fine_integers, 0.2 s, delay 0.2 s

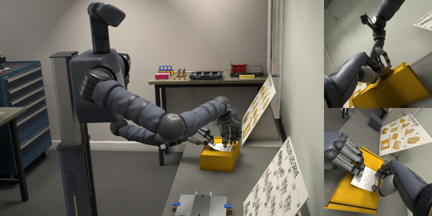R 555 -7 97, 0 0 -100, 40 92 0, 30, tips 15 25 124, 21 69 125, 4 70 125, -12 70 122, -27 72 109. L 486 12 95, 88 -16 -44, -43 11 -90, 0, tips 16 -42 123, 22 -52 125, 5 -53 125, -12 -49 120, -27 -49 109. Base. Camera 446 -1646 736, -9 96 -28, 100 8 -6
55526,-704,9701,-6392,-30752,45,2972,1462,2460,12420,2092,6905,12501,406,6958,12525,-1248,7015,12195,-2722,7176,10931,48587,1226,9494,-13836,17146,-10353,0,1587,-4152,12339,2156,-5208,12544,459,-5267,12495,-1229,-4912,12046,-2739,-4889,10947,0,0,0

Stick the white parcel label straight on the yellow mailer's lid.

55647,-540,7902,-6415,-30782,6,2999,1458,2481,12372,2090,6922,12505,408,6975,12531,-1251,7058,12195,-2751,7213,10930,48647,1147,9549,-14048,17416,-10082,0,1668,-4351,12239,2156,-4908,12444,459,-5166,12395,-1231,-4914,12043,-2743,-4883,10947,4,0,1
